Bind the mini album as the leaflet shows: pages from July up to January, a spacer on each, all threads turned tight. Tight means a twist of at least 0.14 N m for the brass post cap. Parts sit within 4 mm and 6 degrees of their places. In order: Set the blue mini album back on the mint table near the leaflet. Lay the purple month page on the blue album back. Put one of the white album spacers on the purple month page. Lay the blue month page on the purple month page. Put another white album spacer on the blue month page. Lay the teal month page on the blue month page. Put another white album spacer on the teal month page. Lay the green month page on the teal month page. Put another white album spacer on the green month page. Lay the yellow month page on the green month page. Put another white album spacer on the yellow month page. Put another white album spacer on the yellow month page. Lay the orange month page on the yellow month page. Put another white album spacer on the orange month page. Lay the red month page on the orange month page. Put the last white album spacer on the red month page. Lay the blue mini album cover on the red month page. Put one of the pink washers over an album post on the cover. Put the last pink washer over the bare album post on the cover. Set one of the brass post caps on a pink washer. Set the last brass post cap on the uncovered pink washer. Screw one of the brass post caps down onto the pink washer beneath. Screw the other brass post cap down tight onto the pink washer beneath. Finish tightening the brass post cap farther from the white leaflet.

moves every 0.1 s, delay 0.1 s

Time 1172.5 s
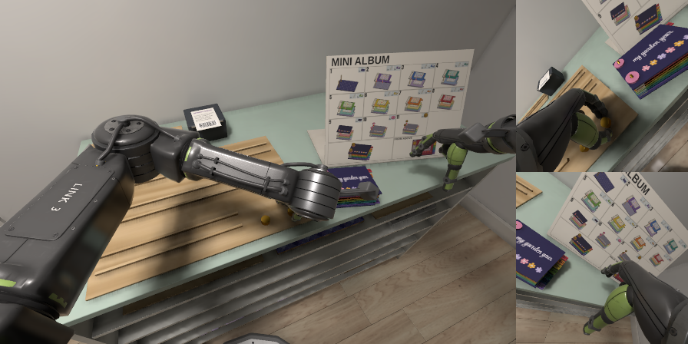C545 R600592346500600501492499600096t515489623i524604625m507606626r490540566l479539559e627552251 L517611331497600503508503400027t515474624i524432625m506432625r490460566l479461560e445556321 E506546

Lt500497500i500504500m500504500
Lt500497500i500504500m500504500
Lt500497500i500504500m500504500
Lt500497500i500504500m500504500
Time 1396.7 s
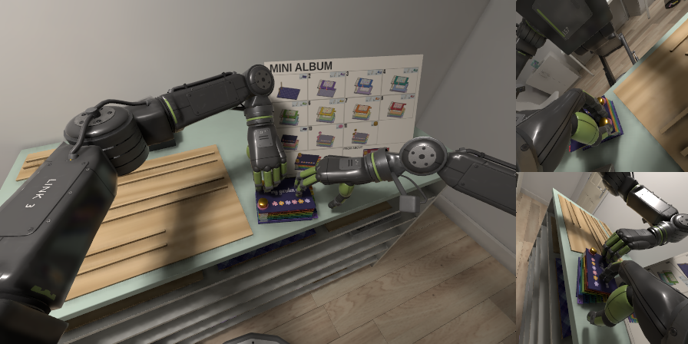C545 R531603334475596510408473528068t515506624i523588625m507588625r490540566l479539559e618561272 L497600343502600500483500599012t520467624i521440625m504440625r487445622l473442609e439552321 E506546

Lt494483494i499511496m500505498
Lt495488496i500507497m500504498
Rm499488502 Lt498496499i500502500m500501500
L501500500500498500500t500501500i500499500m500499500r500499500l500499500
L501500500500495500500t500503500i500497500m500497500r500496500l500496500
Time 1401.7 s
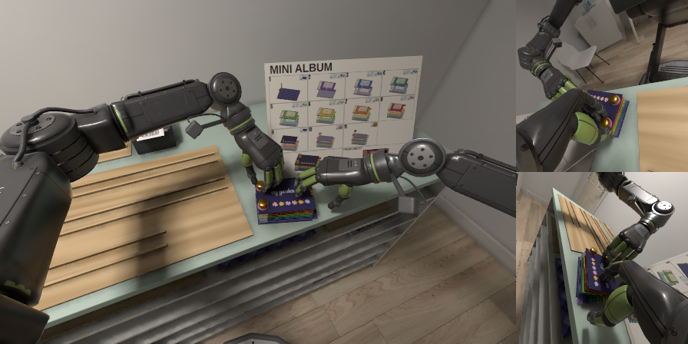C545 R531604334475596510408473528067t515506624i523588625m507588625r490540566l479539559e618562272 L497601342501600501422500562016t515470625i522439626m504438626r487441622l473440610e418553318 E506546

L500500501500520500500t502477492i499513495m501507497
L500500501500526500500i499514495m501508497r500502500l500502500
L500501500500528500500i499513495e528496506
L500501500500528500500t498481493
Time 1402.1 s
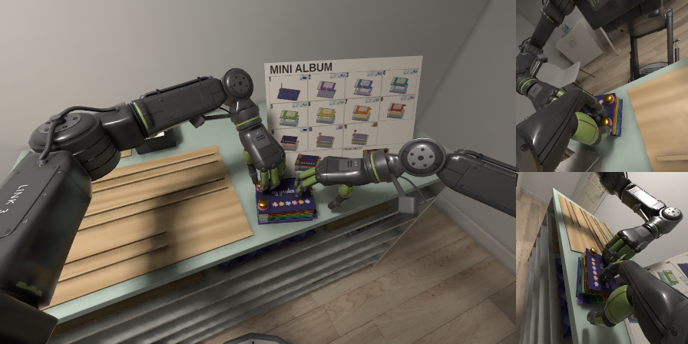C545 R531604334475596510408473528067t515506624i523588625m506588625r490540566l479539559e618561272 L497601343501600501445500584013t519467624i521440626m504440625r487445622l473443610e426554320 E506546

L500500500500521500500t496482494i499512496m500505498
L500500500500513500500t494483494i499511496
Rm499488502 L500501500500510500500t493484495i499510497
L501501500500510500500t493485495i500509497
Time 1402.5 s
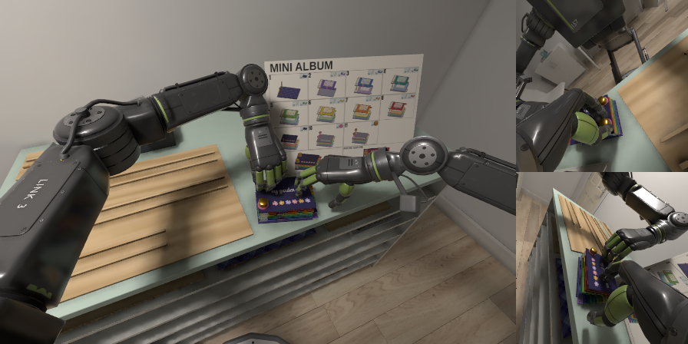C545 R531603334475596510408473528067t515506624i523588625m506588625r490540566l479539559e618561272 L497600342501600500470500596012t520467624i521441625m503440625r487446622l473444610e435552321 E506546

L501501500501510500500t492486495
L501501500501509500500t491487496i500508498m501504499
L501501501500505500500t491488496i499506498
Rm500489503
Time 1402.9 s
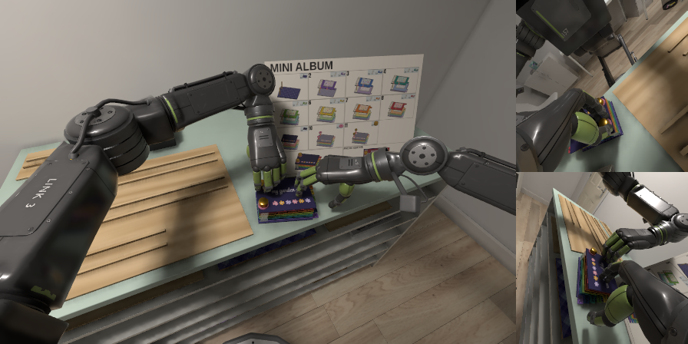C545 R532603334475596510408473528067t515506624i523588625m506588625r490540566l479539559e618561272 L497600342501600501484500599011t519467624i521442625m503440625r487446622l473444610e439552321 E506546

L502501500t492490496i500504498
Lt492491497
L500500501500500500500i500503499m501504498
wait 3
L502501501500499500500t494492497
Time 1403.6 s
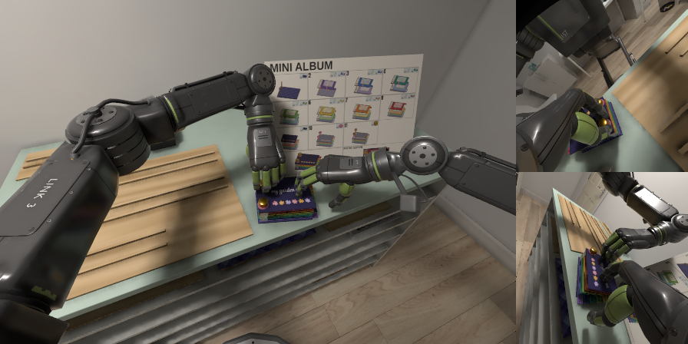C545 R532603334475596510408473528067t515506624i523588625m507588626r490540566l479539559e618561272 L496600342501600500484500599012t518467624i521442625m504438626r487446622l473444610e439552321 E506546

Rm499489502 L503501501500497499500t498497499i500501500m500502499
L504501500500495499500t500501500i500499500m500499500r500499500l500499500
L503500500500490500500t500503500i500497500m500497500r500497500l500497500
L502500501500473500500t499504500i500495500m500495500r500495500l500495500
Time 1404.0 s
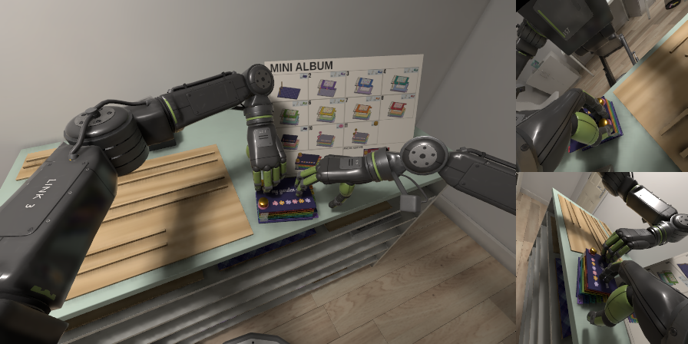C545 R532603334475596510408473528067t515506624i523588625m506588625r490540566l479539559e618561272 L497600342501600500479500598014t520469624i521441625m504438626r487446622l473444610e439552321 E506546

L501500501500456500500t497507500i500490500m500493500r500489499l500487500e455503494
Rm499488501 L499500501500448501500t496506500i500490500l500488500
L499499501499451501500t497503500i500494500m500498500r500490500l500490500e453497488
L500499500499469499500
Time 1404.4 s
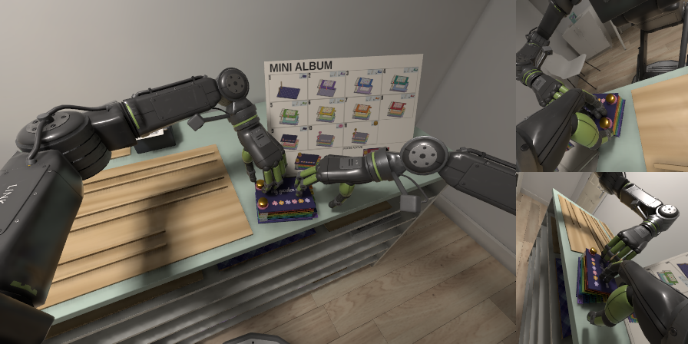C545 R531603334475596510408473528067t515506624i523588625m506588625r490540566l479539559e618561272 L497600342500600502425499566030t516476624i521431625m504431626r487435621l472431610e423553319 E506546

Lt499499500i500501500
L500501501
hold
hold
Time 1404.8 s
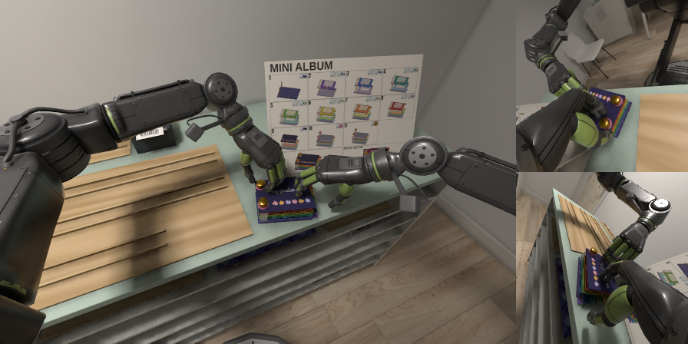C545 R531603334475596510408473528067t515506624i523588625m506588625r490540566l479539559e618561272 L497600342501600501414500552029t515475624i521431625m504431626r487431622l472429610e416553317 E506546

hold
Lt500495500i500509500m500506499r500505500l500505500
Rm500489502 L500500501500501500500
L500500501500502500500t500495500i500504500m500506500r500505500l500505500
L500500501500503500500t500496500i500503500m500505500r500505500l500506500
L500500501500507500500t500496500i499500500r500504500
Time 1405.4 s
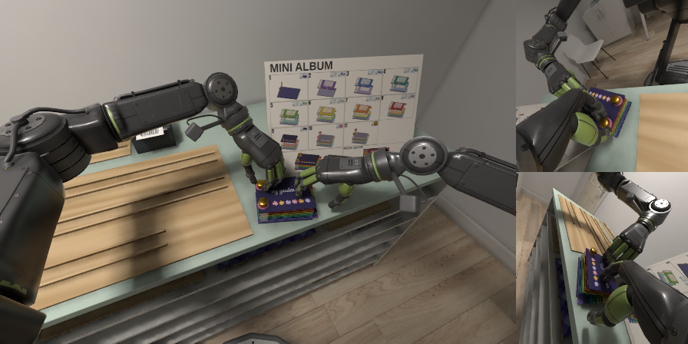C545 R531603334475596510408473528067t515506624i523588625m506588625r490540566l479539559e618561272 L497600342501600501415500553018t515471624i522438625m504437625r487436622l472433610e416553317 E506546

L500500501500513500500t500493498i499505499m500501499r500506500l500506500
L499500501500521500500t502479492i499512496m500504497
L499501501500528500500t503469486i499517493m500507496e527500507
L500501501500532500500t501476490i499515494
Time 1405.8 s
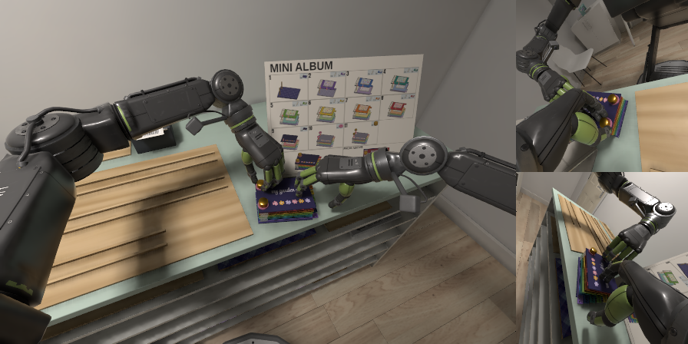C545 R532603334475596510408473528067t515506624i523588625m506588625r490540566l479539559e618561272 L497600343501600501427500569015t516468624i521439625m504438625r487442622l472440610e421554319 E506546

L501500500500533500500i499516494m501509497r500502500l500502500
L501500499501533500500t498477491i500517494e533496505
L501500500501531499500t496478491i500516494
L501500500500520500500t494480492i499513495m501506498
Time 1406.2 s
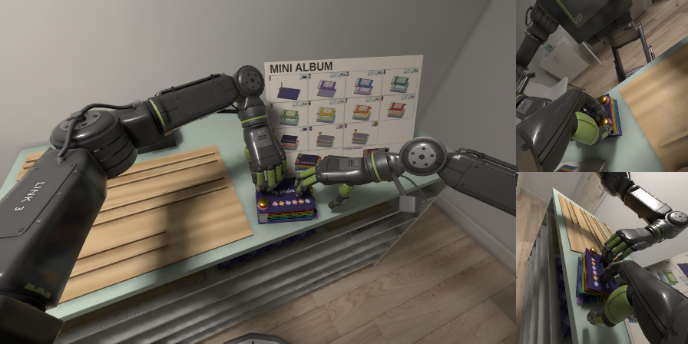C545 R531603334475596510408473528067t515506624i523588625m507588625r490540566l479539559e618561272 L497600342501600501468500595010t521465623i521440625m504440624r487444622l472442610e435553321 E506546

Rm499489502 Lt492483493i499509496
L502500500500502500500t491485494i499508497
Lt490487495i500507498
Lt489487495
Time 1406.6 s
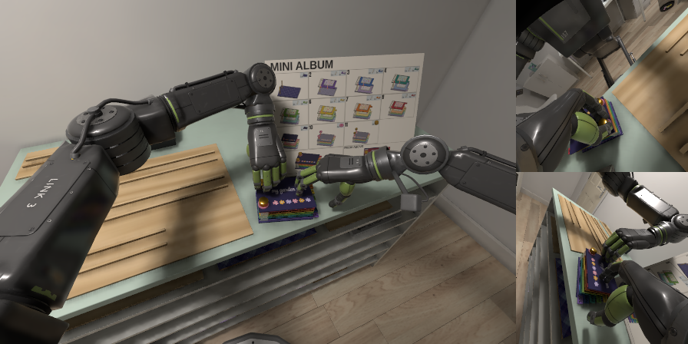C545 R532602334475596510408473528067t515506624i523588625m506588625r490540566l479539559e618561272 L497599342501600500485500599009t521465623i521443624m504439625r487444622l472442610e440552321 E506546

Lt489488496i499506498m501506498
Lt489488496i499505498m501505498
Lt489489496
L500500501500500500500i500504499
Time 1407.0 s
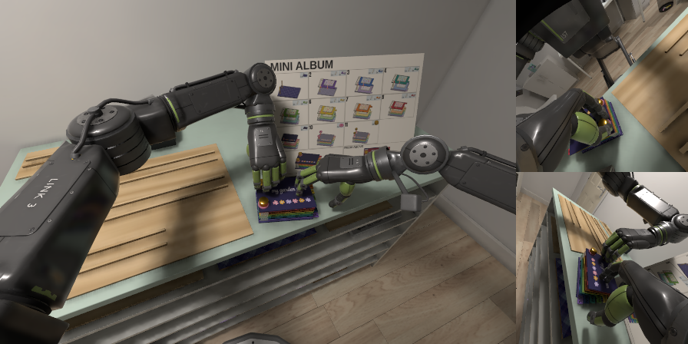C545 R532602334475596510408473528067t515506624i523588625m506588625r490540566l479539559e619561272 L497599342501600500485500599011t520467624i521443624m504439625r487444622l472442610e440552321 E506546

hold
Rm500490502 Li500503499
Li500502499m500507497
Lt493491497m500506498
L504500500500499500500t497496499i500501500m500503499
L505500500501498500500t500501500i500499500m500499500r500499500l500499500
L505500500501496499500t500503500i500497500m500497500r500497500l500497500
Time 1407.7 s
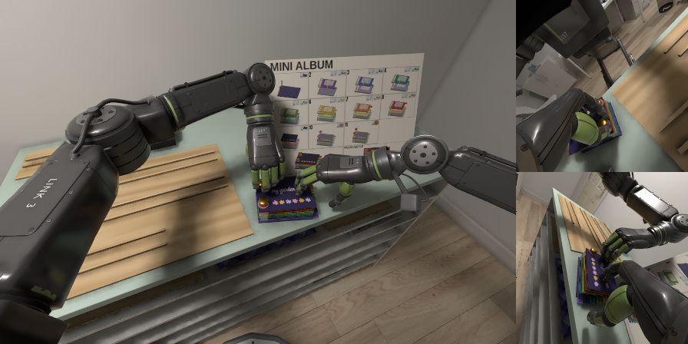C545 R532602334475596510408473528067t515506624i523588625m507588625r490540566l479539559e618561272 L496599342501600500485500599011t518466624i521444624m504438625r487444622l472442610e440552321 E506546

L504500501500492499500t498504500i500495500m500495500r500495500l500495500
L502500501500476500500t497506500i500490501m500494500r500488500l500488500
Rm499490503 L500500501500458501500t496506500i499490501r500490500e458501495
L499500501499449501500t495506500i499492501m500498500r500492500l501492499
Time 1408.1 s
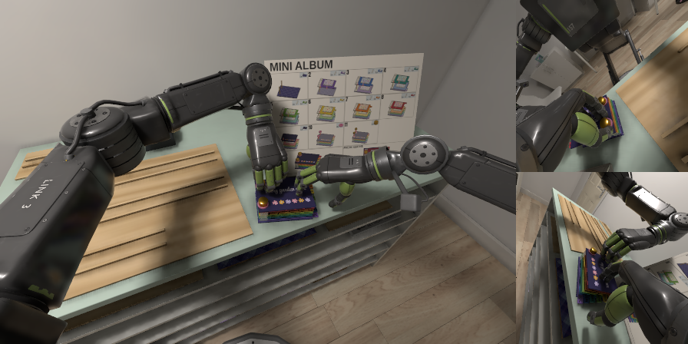C545 R531602334475596510408473528068t515506624i523588625m507589625r490540566l479539559e618561272 L497599342501600501468499595021t518472624i522438625m504433625r487439622l472437610e435553321 E506546

L499499500499448500500t498502500i500497500
Rm499488502 L499499500499464499500t499500500i500501500
Li500501500
L500501501500497500500
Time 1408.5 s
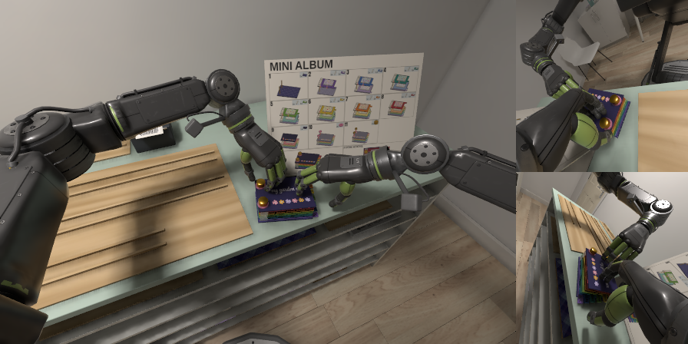C545 R532602334475596510408473528068t515506624i523588625m506588625r490540566l479539559e619561272 L497599342501600501416500554030t514476624i521431625m504431625r487431622l473429609e417553317 E506546

hold
L500500501
Lt500497500i500504500m500504500r500504500l500503500
L501500502t500490500i500505500m500505500r500505500l500505500
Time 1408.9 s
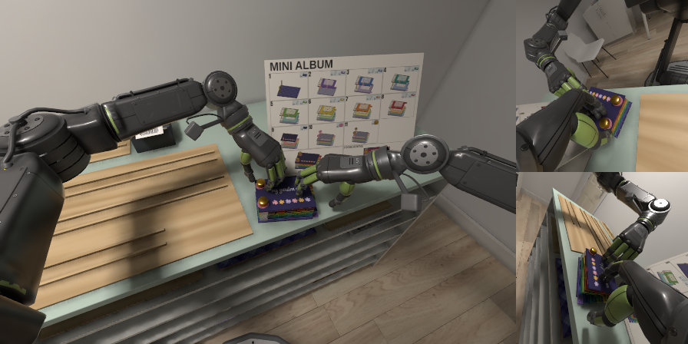C545 R532602334475596510408473528068t515506624i523588625m506588625r490540566l479539559e618561272 L497599342501600502414500551029t515476624i521431625m504431625r487431622l473429609e416553317 E506546

L502500504i500506500m500505500r500505500
Lt500496500i500506500m500506500r500505500l500504500
Lt500499499i500502499m500501499r500506500l500506500
L500500501500501500500t501488496i500506498m500502499
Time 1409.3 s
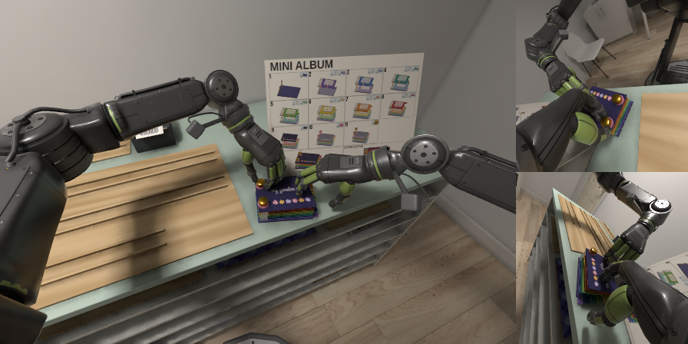C545 R532602334475596510408473528067t515506624i523588625m506588625r490540566l479539559e618561272 L498599343501600501414500551018t515470625i521437626m504438626r487437622l473434609e417553317 E506546

L500501501500502500500t502476491i499511495m500504497
L500500501500506500500t502481494i500509497m500503499e507497503
Rm499489501 L501500501500511499500t502480493i499511497m500503499
L502500500500517499500t502477491i500515495m500504498
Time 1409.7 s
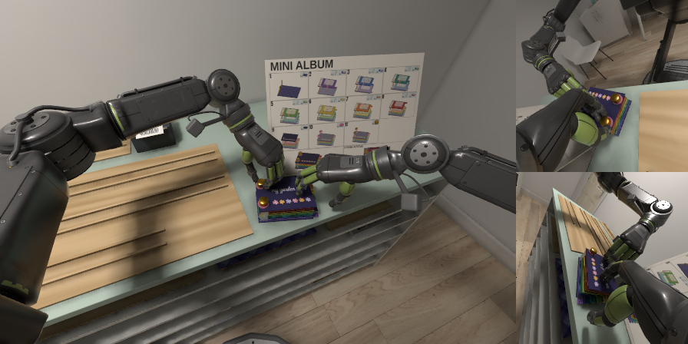C545 R532602334475596510408473528067t515506624i523588625m506588625r490540566l479539559e619561272 L498599343500600502418499557014t516467624i521437625m504439624r487441622l473439609e418552318 E506546

L502500500500522500500t502474489i499516494m500505498
Rm500489502 L502500500500525500500t501472488i499518493
L502500499500526500500t500471487i499520493m501506498r500502500l500502500e526498505
Rm500490502 L502500499500526500500t498472488i499520493
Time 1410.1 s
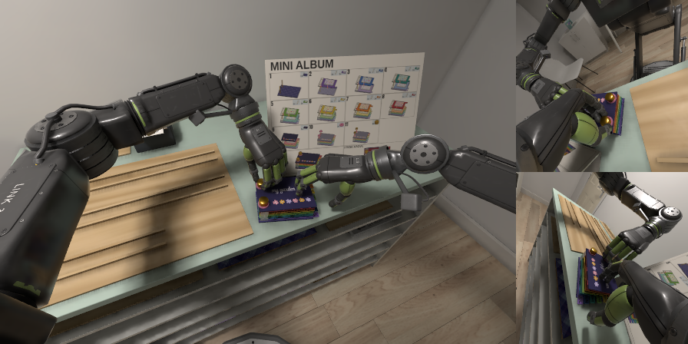C545 R531602334475596510408473528067t515506624i523588625m506587625r490540566l479539559e618561272 L498599343501600501440500580012t519466623i520437625m504441624r487441622l473439609e426553320 E506546

L502500499500526500500t497474489i499519494m501504499
L501500498500526499500t497475490i499517494
Rm499490503 L501501498500525499500t496478491i500516494m500503499
L501501498500517500500t495480492i500514495m500502499
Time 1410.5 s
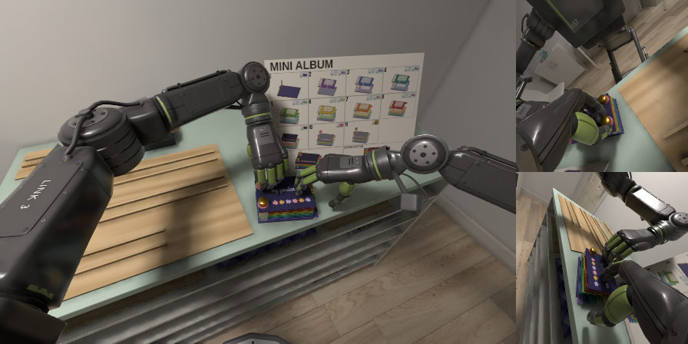C545 R531602334475596510408473528067t515506624i523588625m507588625r490540566l479539559e618561272 L498599343502600501474500596013t519467624i521437626m504441624r487443622l473441609e436553321 E506546

L501501499500508501500t495482493m500501499e509497500
Lt494482494i499512496
Rm499489502 Lt494483494
Lt494482494
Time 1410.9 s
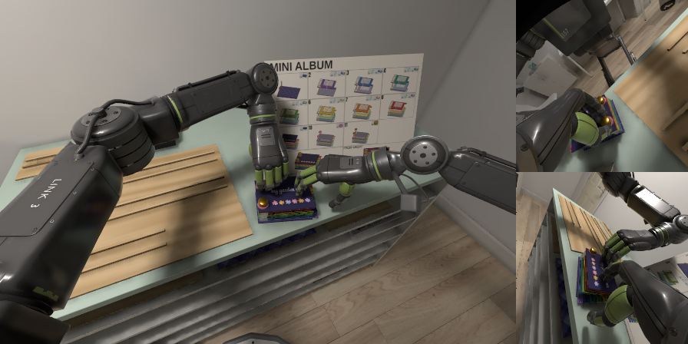C545 R532603334475596510408473528068t515506624i523588625m507588625r490540566l479539559e618561272 L498599343501600501484499599013t517468624i521437625m504442624r487443622l473441609e441552321 E506546

hold
L501500499500501499500t497480493i500513496
Rm499489502
hold
L500500499499501500500
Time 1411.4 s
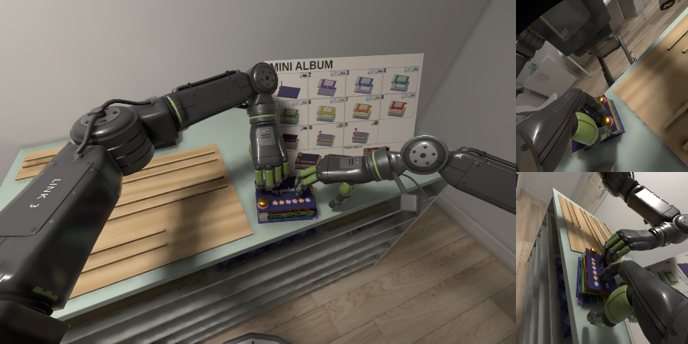C545 R532602334475596510408473528068t515506624i523588625m506588625r490540566l479539559e618561272 L498599343502600501485499599013t516468624i522437625m504441624r487443622l473441609e441552321 E506546

hold
hold
Rm499488502 L500500500500500500500
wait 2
Lt497481493
L500500501500500500500
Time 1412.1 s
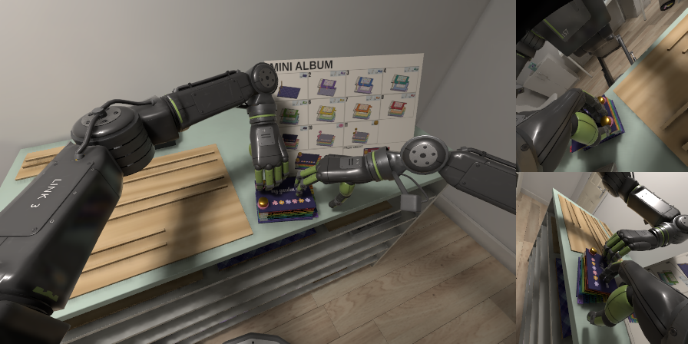C545 R531602334475596510408473528068t515506624i523588625m506588625r490540566l479539559e618561272 L498599343501600501484500599013t515467624i522437626m504441624r487443622l473441609e441552321 E506546

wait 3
L500500499t497485495i499511496
L500500498500499500500t499494499i499504499m500501500
L500500499500496500500t500501500i500499500m500499500r500499500l500499500
L500500499499491500500t500502500i500496500m500496500r500497500l500497500
L500501500499476500500t500504499i501494500m500494500r500494500l500494500
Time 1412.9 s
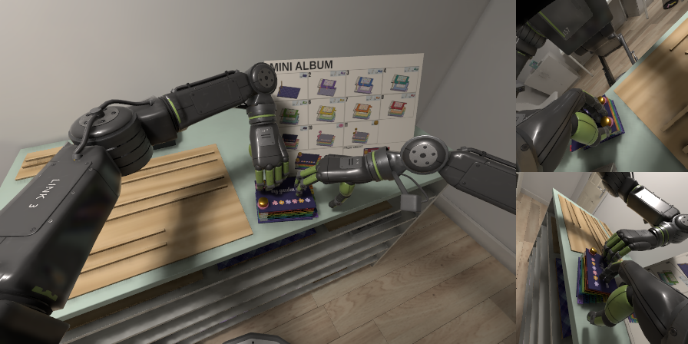C545 R531602334475596510408473528068t515506624i523588625m506588625r490540566l479539559e618561272 L498599343501600501481499598015t515469625i521437626m504441624r487443622l473441609e440552321 E506546

L500500500500461500500t500505499i500494500m500493501r500488500l500491500e460502496
L499499501500454500500t500504500i500497500m500494501r500490500l500491500
L499499501499456500500i499499500m500496501
L499499501499472500500t500501501
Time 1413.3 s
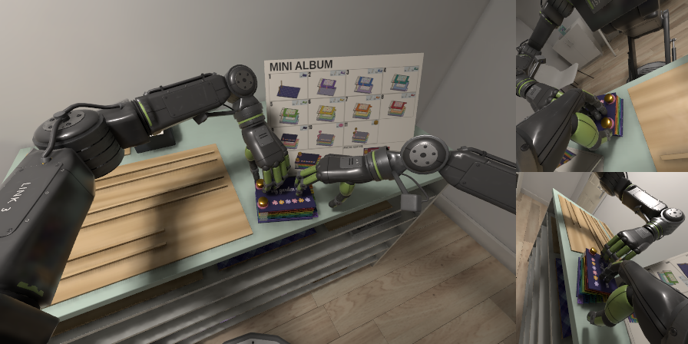C545 R531602334475596510408473528068t515506624i523588625m506588625r490540566l479539559e618561272 L498599343500600502436499577027t515475624i522431626m504434624r487433622l473432609e426553320 E506546

Lt500499500
Lt500499500
Li500501500
Lt500494500i500506500m500505500r500505500l500505500
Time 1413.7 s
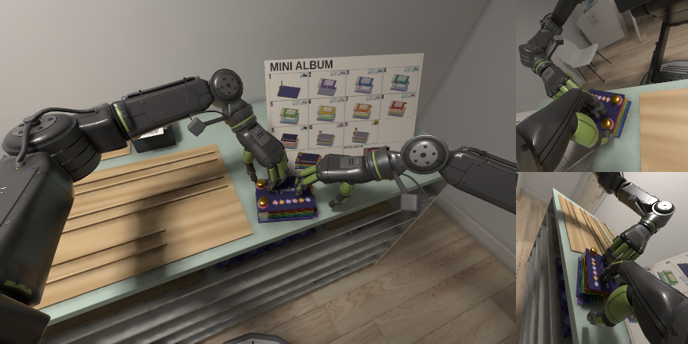C545 R531602334475596510408473528068t515506624i523588625m506588625r490540566l479539559e618561272 L498599343500600501419500559029t515475624i521431625m504432625r487431622l473429609e419554318 E506546

L499501502t500496499i500502499m500501500r500506500
L498501503t501483496i500509498m500504499r500506500l500506500
Lt500501500i500505500m500504500r500505500l500504500
Li500502501r500505500l500504500
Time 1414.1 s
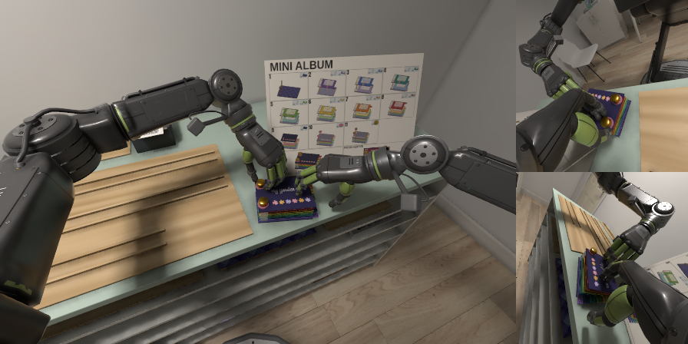C545 R531602334475596510408473528067t515506624i523588625m506588625r490540566l479539559e618561272 L498599343500600501419500559020t515470624i521435625m504434625r487436622l472434609e419554318 E506546

Li500497500m500503501l500503500
L500500501500502500500t500498500i500503499m500499500r500504500l500504500
L500500501500507500500t501483495i499510497m500503499
L500500501500513500500t503469488i499519494m500507497r501500500l500500501
